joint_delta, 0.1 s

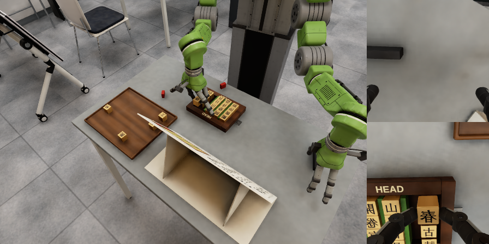R joints -20 -33 69 72 127 139 -115, 401 -82 75, 1 0 -100, -15 -99 0, 126, tips 18 -100 131, 18 104 128, -18 19 148, -18 -19 148. L joints 28 -1 48 61 129 137 -65, 473 406 62, 0 -1 -100, 97 25 0, 126, tips 18 99 131, 18 -103 128, -18 -68 146, -18 68 146. Torso joints 772. Base. Camera 986 284 782, -51 -38 -77, -53 85 -6

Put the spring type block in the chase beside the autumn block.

R509523491466506507489500t500500500i500500500m500492498r500508498 L500501500500500500500500t500500500i500500500m500500500r500499500 B500500500
